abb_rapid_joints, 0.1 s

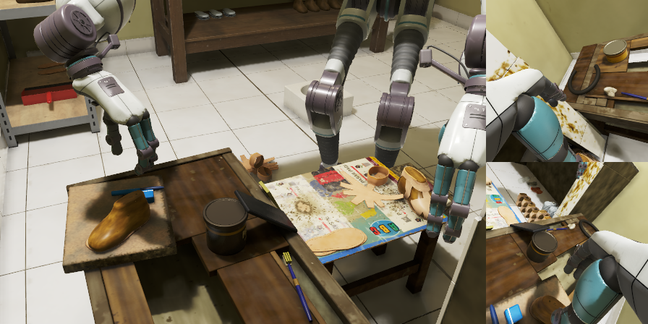R joints 90 49 -59 72 100 -65 -65, 827 -331 587, 2 -1 -100, 28 96 0, 67, tips 21 14 153, 30 101 155, 5 102 155. L joints 56 17 -8 107 13 -86 12, 785 240 623, 0 0 -100, -100 0 0, 119, tips 21 13 152, 30 -130 154, 6 -130 154. Torso joints 251. Camera 1430 176 1072, -76 -33 -55, -40 92 0
T_ROB_R: MoveAbsJ [90.4,48.8,-59.0,72.2,99.9,-64.6,-65.3], vmax, fine, tool0;
T_ROB_R: g_MoveTo 67.2;
T_ROB_R: Set_thumb [21.3,14.2,153.2];
T_ROB_R: Set_index [29.7,101.3,154.8];
T_ROB_R: Set_middle [5.4,102.2,155.0];
T_ROB_L: MoveAbsJ [56.5,16.9,-7.8,107.0,13.4,-86.4,12.2], vmax, fine, tool0;
T_ROB_L: g_MoveTo 119.0;
T_ROB_L: Set_thumb [21.3,13.5,151.9];
T_ROB_L: Set_index [30.0,-129.6,153.6];
T_ROB_L: Set_middle [5.8,-130.1,154.5];
Set_torso [251.5];

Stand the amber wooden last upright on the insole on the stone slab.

T_ROB_R: MoveAbsJ [89.5,51.0,-58.5,76.5,100.1,-64.6,-63.0], vmax, fine, tool0;
T_ROB_R: g_MoveTo 67.3;
T_ROB_R: Set_thumb [21.5,13.8,153.2];
T_ROB_R: Set_index [29.6,101.0,154.8];
T_ROB_R: Set_middle [5.5,102.4,155.0];
T_ROB_L: MoveAbsJ [56.5,16.9,-7.9,107.1,13.4,-86.4,12.2], vmax, fine, tool0;
